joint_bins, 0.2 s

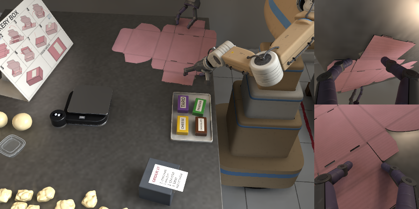R joints 42 46 -52 86 -50 -5 151, 472 -219 22, 36 58 -73, 73 -67 -17, 61, tips 0 -38 146, 0 39 147. L joints 65 49 -91 106 -35 -19 -37, 425 175 24, 36 -46 -82, 93 29 24, 60, tips 0 39 146, 0 -38 146. Torso joints 495. Base. Camera 538 1418 1114, 3 -69 -72, -100 -5 2

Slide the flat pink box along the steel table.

121 139 131 139 128 132 127 122 128 128 128 128 127 127 126 128 125 142 126 130 113 157 128 128 128 128 128 128 128 128 128 128
